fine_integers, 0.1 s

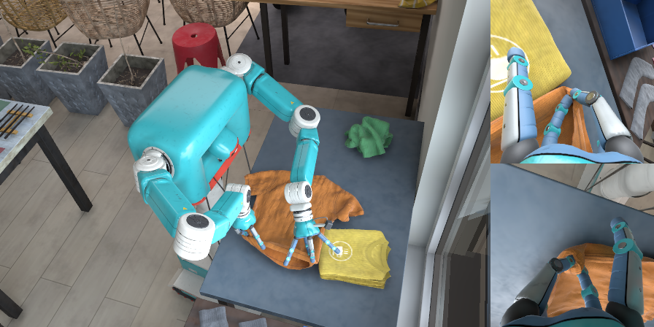R 286 -177 45, 1 1 -100, 33 94 1, 0, tips 0 0 123, 75 0 122, 0 11 128, -83 0 119. L 531 -185 65, 45 -54 -71, 46 -54 70, 0, tips 0 5 124, 85 0 118, 0 -8 123, -85 0 118. Base. Camera 839 -873 1369, -40 54 -74, 87 48 -12
28608,-17709,4465,5217,30904,166,0,0,40,12302,7486,0,12224,0,1068,12808,-8347,0,11855,53079,-18452,6479,22409,8165,3232,0,0,512,12400,8496,0,11757,0,-773,12333,-8469,0,11775,0,0,0

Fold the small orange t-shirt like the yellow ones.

28589,-18424,3883,5234,30941,29,0,0,3116,9315,7478,0,12231,0,-4067,7491,-8447,0,11817,53039,-19197,6270,22355,8116,3178,0,0,-2682,9488,8552,0,11748,0,3368,7998,-8506,0,11711,0,0,0
